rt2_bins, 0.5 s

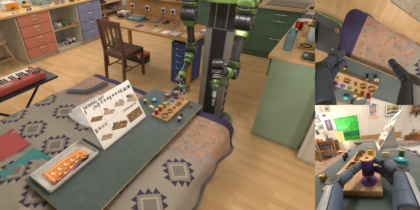R 429 -114 61, 100 6 0, 6 -100 0, 24, tips 0 -21 145, 12 20 146, -12 20 146. L 517 230 177, 1 0 -100, 94 34 1, 100, tips 0 59 146, 12 -58 146, -12 -58 146. Base. Camera 1828 671 1042, -68 -47 -56, -56 83 -1

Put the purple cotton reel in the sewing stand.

0 128 128 119 128 128 128 237 128 128 128 128 128 128 128 128 128 128 128 128 128 128 128 53 128 128 128 128 128 128 128 128 128 128 128 128
